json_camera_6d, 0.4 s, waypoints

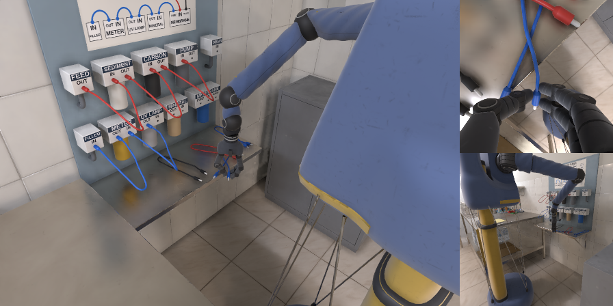R -5 88 1381, -5 81 58, 100 4 3, 8, tips 0 -16 176, 15 13 178, -15 15 178. Base. Camera 1644, 4 -82 -57
{"arm": {"position": [-0.005, 0.088, 1.381], "rotation": [0.005, -0.580, 0.814, 0.999, 0.045, 0.026], "gripper": 0.008, "thumb": [0.000, -0.016, 0.176], "index": [0.015, 0.013, 0.178], "middle": [-0.015, 0.015, 0.178]}, "base": [0.000, 0.000, 0.000]}

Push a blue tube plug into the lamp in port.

{"arm": {"position": [-0.005, 0.024, 1.362], "rotation": [0.086, -0.309, 0.947, 0.991, 0.120, -0.051], "gripper": 0.000, "thumb": [0.000, -0.002, 0.170], "index": [0.015, 0.002, 0.174], "middle": [-0.015, 0.003, 0.173]}, "base": [0.000, 0.000, 0.000]}
